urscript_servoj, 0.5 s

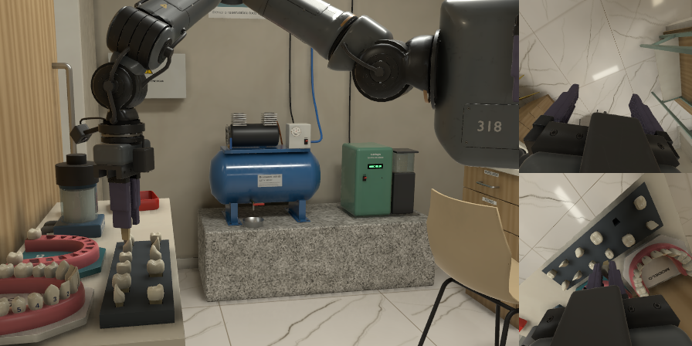R joints -3 124 -24 106 -54 26 10, 338 -590 115, 0 0 -100, 99 13 0, 15. L joints 158 13 -114 118 -48 55 -158, 321 12 320, 0 0 -100, 0 -100 0, 94. Torso joints 547. Base. Camera 1015 -56 333, -90 -40 -17, -41 91 0
servoj([-0.0588, 2.1729, -0.4175, 1.8484, -0.9465, 0.4577, 0.1777]) # right
rq_move(215) # right
servoj([2.7553, 0.2286, -1.9907, 2.0525, -0.8402, 0.9570, -2.7644]) # left
rq_move(0) # left
set_torso([0.547])
set_base([0.000, 0.000, 0.0000])

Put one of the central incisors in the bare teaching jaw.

servoj([-0.1554, 2.2991, -0.6432, 1.7182, -0.6522, 0.6033, -0.9712]) # right
rq_move(233) # right
servoj([2.7559, 0.2279, -1.9910, 2.0517, -0.8407, 0.9578, -2.7653]) # left
set_base([0.000, 0.000, 0.0002])
